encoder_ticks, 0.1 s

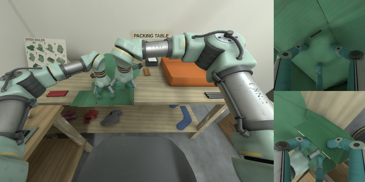R joints 110 7 -96 97 -123 91 64, 528 76 131, 43 14 -89, -90 0 -43, 46, tips 0 -32 133, 27 15 132, -27 16 133. L joints 92 35 -90 86 -125 111 14, 558 208 18, 0 0 -100, 100 -2 0, 73, tips 0 45 146, 37 -23 147, -39 -21 147. Torso joints 191. Base. Head 0 42. Camera 107 2 454, 74 0 -67, 0 -100 0
3301,2133,956,3155,645,3079,2774,46,0,-32,133,27,15,132,-27,16,133,3098,2448,1021,3026,630,3313,2204,73,0,45,146,37,-23,147,-39,-21,147,191,0,0,2048,2047,2527

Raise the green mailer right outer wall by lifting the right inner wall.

3264,2272,998,3252,646,3032,2801,46,0,-32,133,25,16,132,-27,16,133,3080,2454,1022,3036,622,3297,2220,76,0,45,147,38,-28,148,-40,-24,148,191,0,0,2048,2049,2527
